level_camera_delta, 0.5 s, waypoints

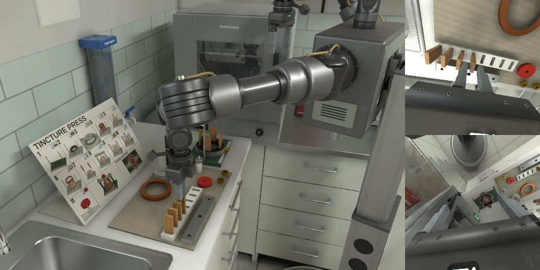R 271 264 1187, 0 100 0, -60 0 -80, 110. L -67 639 840, 0 100 0, 34 0 94, 22. Base. Camera 1650, 0 46 89, 100 0 0

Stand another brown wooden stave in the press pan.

R500500501 L500522500500500500500 B500500501
